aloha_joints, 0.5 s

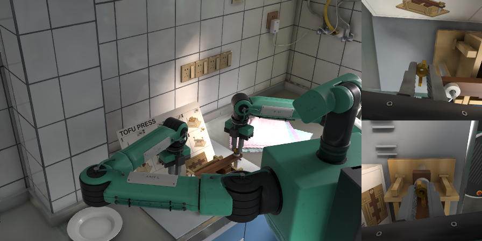R joints 85 13 -81 92 -95 98 134, 560 40 149, 0 0 -100, -83 -56 0, 17. L joints 86 69 -86 123 -91 91 72, 468 331 134, 0 0 -100, 31 -95 0, 17. Torso joints 583. Base. Camera -687 646 1048, 84 -24 -49, -27 -96 1
[1.508, 1.209, -1.492, 2.155, -1.586, 1.596, 1.257, 0.15, 1.477, 0.219, -1.412, 1.603, -1.660, 1.709, 2.345, 0.15, 0.583, 0.000, 0.000, 0.000]

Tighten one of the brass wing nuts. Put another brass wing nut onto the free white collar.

[1.530, 1.179, -1.455, 2.176, -1.546, 1.641, 1.693, 0.00, 1.477, 0.221, -1.412, 1.602, -1.660, 1.709, 2.341, 0.00, 0.583, 0.000, 0.000, 0.000]
